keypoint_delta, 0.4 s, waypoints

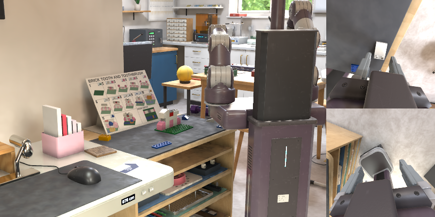R 614 463 2108, 0 100 0, 99 0 -17, 94. L 268 539 2226, -1 100 0, 55 0 83, 49. Base. Camera 1319, 0 23 97, 100 0 0

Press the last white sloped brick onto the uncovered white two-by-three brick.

R499500500500500498501500502 L499504500501499501501500501 B500500500
